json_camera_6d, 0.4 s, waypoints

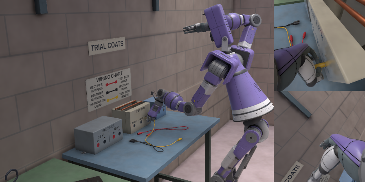R 352 -441 2230, -98 22 -2, -6 -17 98, 96, tips 15 -12 123, 21 106 124, 4 106 125, -13 107 122. L 94 214 2305, -15 73 67, 48 -54 69, 1, tips 16 -35 105, 20 -58 107, 6 -46 63, -10 -43 56. Base. Camera 784, -5 -97 -23
{"right": {"position": [0.352, -0.441, 2.230], "rotation": [-0.212, -0.961, -0.178, -0.060, -0.169, 0.984], "gripper": 0.096, "thumb": [0.015, -0.012, 0.123], "index": [0.021, 0.106, 0.124], "middle": [0.004, 0.106, 0.125], "ring": [-0.013, 0.107, 0.122]}, "left": {"position": [0.094, 0.214, 2.305], "rotation": [-0.863, -0.429, 0.267, 0.482, -0.538, 0.692], "gripper": 0.001, "thumb": [0.016, -0.035, 0.105], "index": [0.020, -0.058, 0.107], "middle": [0.006, -0.046, 0.063], "ring": [-0.010, -0.043, 0.056]}, "base": [0.000, 0.000, 0.000]}

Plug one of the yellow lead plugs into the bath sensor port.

{"right": {"position": [0.351, -0.441, 2.230], "rotation": [-0.214, -0.961, -0.177, -0.059, -0.169, 0.984], "gripper": 0.096, "thumb": [0.015, -0.012, 0.123], "index": [0.021, 0.106, 0.124], "middle": [0.004, 0.106, 0.125], "ring": [-0.013, 0.107, 0.122]}, "left": {"position": [0.092, 0.212, 2.307], "rotation": [-0.861, -0.432, 0.270, 0.486, -0.537, 0.690], "gripper": 0.004, "thumb": [0.016, -0.033, 0.105], "index": [0.019, -0.059, 0.108], "middle": [0.006, -0.044, 0.063], "ring": [-0.010, -0.042, 0.056]}, "base": [0.000, 0.000, 0.000]}
